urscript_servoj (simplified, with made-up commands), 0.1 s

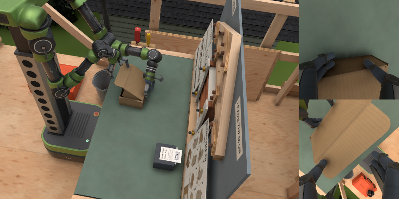R joints -32 -3 140 5 -88 164, 411 -20 183, 21 0 -98, -67 -73 -14, 108, tips 0 -63 146, 12 62 147, -12 62 147. L joints -17 28 76 53 -90 102, 605 -62 78, 3 -24 -97, -18 -96 24, 70, tips 0 45 145, 12 -43 147, -12 -43 147. Torso joints 662. Base. Camera 703 -1162 1472, -5 60 -80, 98 16 6
right: servoj([-0.5664, -0.0536, 2.4476, 0.0790, -1.5440, 2.8678])
right: rq_move(36)
right: set_thumb([0.000, -0.063, 0.146])
right: set_index([0.012, 0.062, 0.147])
right: set_middle([-0.012, 0.062, 0.147])
left: servoj([-0.2963, 0.4952, 1.3233, 0.9164, -1.5757, 1.7882])
left: rq_move(113)
left: set_thumb([0.000, 0.045, 0.145])
left: set_index([0.012, -0.043, 0.147])
left: set_middle([-0.012, -0.043, 0.147])
set_torso([0.662])
set_base([0.000, 0.000, 0.0000])

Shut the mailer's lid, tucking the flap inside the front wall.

right: servoj([-0.4813, -0.1170, 2.4518, 0.2045, -1.4251, 2.8558])
right: rq_move(37)
right: set_index([0.012, 0.061, 0.147])
left: rq_move(112)
left: set_thumb([0.000, 0.044, 0.146])
set_base([0.000, 0.000, -0.0001])
